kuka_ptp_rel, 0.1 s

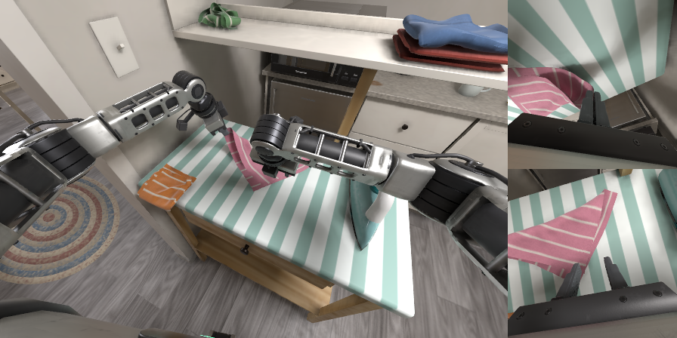R joints 66 10 -81 92 40 -98 94, 479 -5 947, 41 -14 -90, -30 -95 1, 43. L joints 64 33 -63 72 64 -68 -30, 620 188 954, 39 -22 -90, 84 49 25, 2. Torso joints 482. Base. Head 9 49. Camera 117 12 1353, 65 10 -75, 15 -99 0

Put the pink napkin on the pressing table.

R: PTP_REL {A1 -0.26, A2 -1.09, A3 -0.27, A4 -1.21, A5 -0.39, A6 0.32, A7 0.13}
L: GRIP(0.0)
